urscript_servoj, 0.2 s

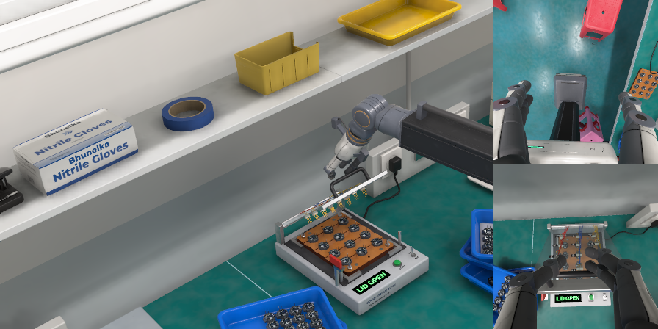R joints 81 94 258 -5 -65 100, 157 -960 299, 0 -50 -87, -100 -1 0, 27, tips 0 -23 146, 12 22 147, -12 21 147. L joints -25 114 176 0 -114 115, 546 -62 454, 0 0 -100, 0 -100 0, 126, tips 0 75 145, 12 -74 147, -12 -74 147. Torso joints 701. Camera 1216 274 1350, -46 -72 -53, -80 59 -11
servoj([1.4122, 1.6471, 0.258, -0.0877, -1.1331, 1.7393]) # right
rq_move(200) # right
set_thumb([0.000, -0.023, 0.146]) # right
set_index([0.012, 0.022, 0.147]) # right
set_middle([-0.012, 0.021, 0.147]) # right
servoj([-0.4351, 1.9825, 0.176, -0.0001, -1.9833, 2.0058]) # left
rq_move(0) # left
set_thumb([0.000, 0.075, 0.145]) # left
set_index([0.012, -0.074, 0.147]) # left
set_middle([-0.012, -0.074, 0.147]) # left
set_torso([0.701])

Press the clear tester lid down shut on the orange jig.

servoj([1.4162, 1.6258, 0.257, -0.0590, -1.2609, 1.7265]) # right
rq_move(199) # right
set_middle([-0.012, 0.022, 0.147]) # right
